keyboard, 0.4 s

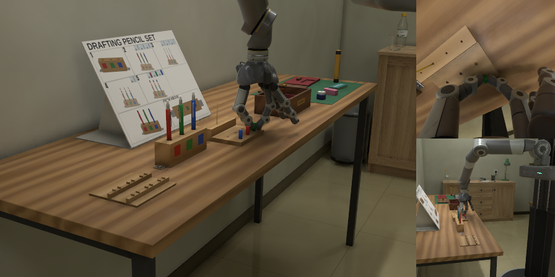R 137 379 1428, 0 100 0, 91 0 41, 6, tips 0 -16 176, 30 113 166, 0 13 178, -30 113 166. Base. Camera 417, 0 29 96, 100 -1 0

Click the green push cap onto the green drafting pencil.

> a3 r25 s3 x6 index 0 -10 6 ring 0 -9 5
